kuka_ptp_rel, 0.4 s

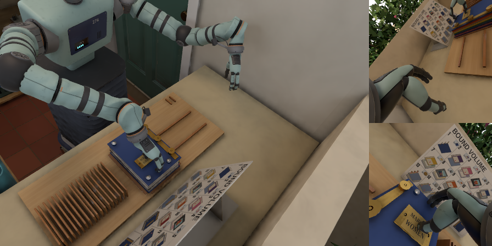R joints 118 59 -120 93 84 -50 94, 641 -223 100, 0 0 -100, 99 -14 0, 46, tips 12 10 105, 20 68 106, 6 69 106. L joints 70 32 0 70 89 -116 13, 667 228 168, 0 0 -100, -73 68 0, 60, tips 13 -3 104, 18 -76 105, 4 -76 105. Torso joints 181. Base. Camera 913 -549 858, -30 55 -78, 81 58 10

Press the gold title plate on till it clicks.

R: PTP_REL {A1 -1.67, A2 -0.86, A3 0.08, A4 -0.76, A5 -1.79, A6 0.85, A7 1.01}
R: GRIP(46.4)
L: PTP_REL {A1 0.30, A2 -0.16, A3 -0.07, A4 -0.75, A5 -0.37, A6 0.34, A7 -0.47}
L: GRIP(59.6)
